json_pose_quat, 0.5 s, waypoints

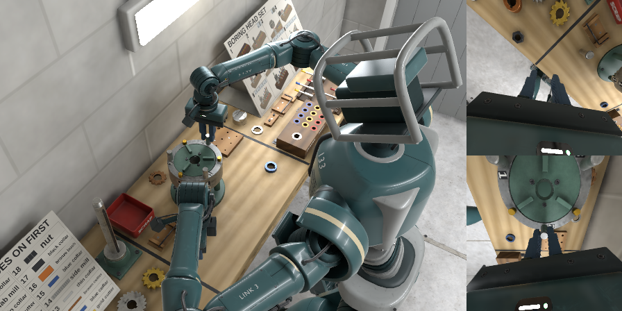R 506 -59 181, 0 0 -100, 97 23 0, 14. L 313 270 199, 0 0 -100, 52 -85 0, 30. Base. Camera -70 725 1219, 35 -55 -76, -85 -53 0
{"right": {"position": [0.506, -0.059, 0.181], "rotation": [0.000, -0.619, -0.785, 0.000], "gripper": 0.014}, "left": {"position": [0.313, 0.270, 0.199], "rotation": [0.000, 0.962, 0.272, 0.001], "gripper": 0.030}, "base": [0.000, 0.000, 0.000]}

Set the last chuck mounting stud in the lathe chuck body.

{"right": {"position": [0.506, -0.059, 0.184], "rotation": [-0.003, -0.795, -0.606, 0.000], "gripper": 0.000}}
